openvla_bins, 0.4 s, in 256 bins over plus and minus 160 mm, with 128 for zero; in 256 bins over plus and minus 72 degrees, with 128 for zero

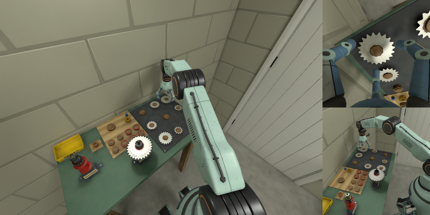R 39 -81 928, 1 70 72, -31 68 -66, 93, tips 0 -55 147, 47 27 147, -48 27 147. Base. Camera 645, 0 -70 -71

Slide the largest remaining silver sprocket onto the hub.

128 137 137 128 127 129 168 128 128 128 128 128 128 128 128 128 128 128 128
